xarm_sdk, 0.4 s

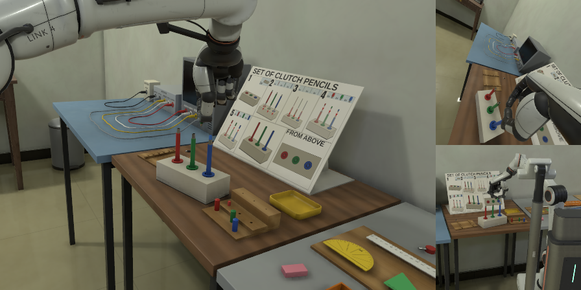R 498 298 176, -2 -1 -100, 26 97 -2, 0, tips 24 55 155, 26 76 157, 10 64 89, -14 61 80, -31 60 72. Camera 249 -454 388, 34 89 -32, 94 -34 6
arm.set_servo_cartesian([498.1, 298.2, 175.9, -178.9, -0.9, 165.0])
arm.set_gripper_position(0)
arm.move_thumb(24.3, 54.9, 154.5)
arm.move_index(26.3, 76.0, 156.8)
arm.move_middle(9.5, 63.6, 89.4)
arm.move_ring(-14.0, 61.0, 79.6)
arm.move_little(-31.4, 59.8, 72.1)

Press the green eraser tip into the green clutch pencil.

arm.set_servo_cartesian([488.8, 325.2, 162.7, -179.9, -0.7, 162.6])
arm.move_thumb(25.3, 63.9, 150.5)
arm.move_index(28.3, 68.0, 152.8)
arm.move_middle(9.5, 63.6, 89.3)
arm.move_ring(-14.3, 60.6, 79.8)
arm.move_little(-30.9, 59.8, 72.0)
